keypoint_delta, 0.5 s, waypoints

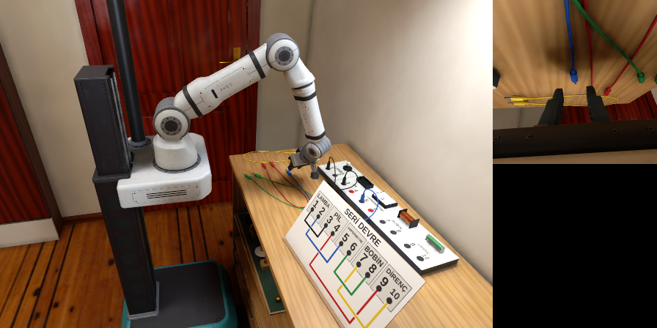R 217 753 1202, -24 77 59, -93 -1 -37, 32. Base. Camera 817, 1 53 85, 100 -2 0

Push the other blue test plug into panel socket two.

R490551532496501500497500497 B500500500
